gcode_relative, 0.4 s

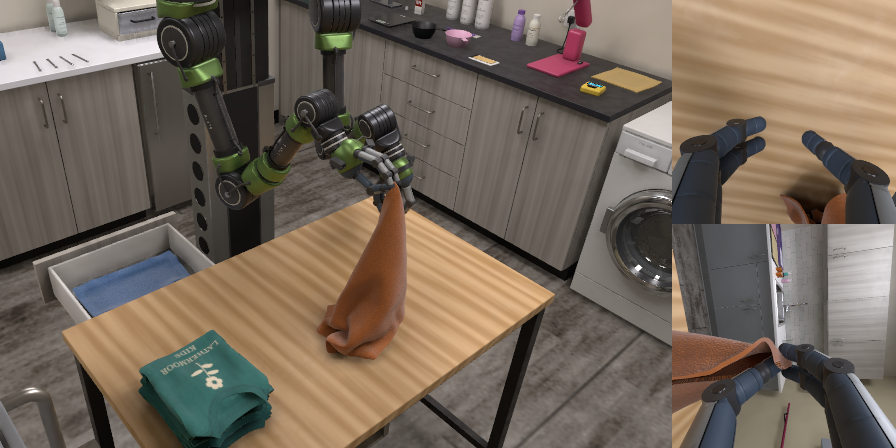R 617 -76 1188, 97 17 -15, 15 3 99, 0, tips 0 -7 144, 12 3 146, -12 4 145. L 465 113 973, 0 1 -100, 98 17 0, 37, tips 0 27 146, 12 -27 147, -12 -26 146. Base. Camera 1386 -947 1851, -61 57 -56, 66 75 5

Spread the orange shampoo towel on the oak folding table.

T1 G91 G1 X2.4 Y8.1 Z7.1 A0.0 B-0.3 C0.9 S0.0
T2 G91 G1 X0.0 Y0.3 Z-0.1 A0.0 B0.0 C0.0 S36.5
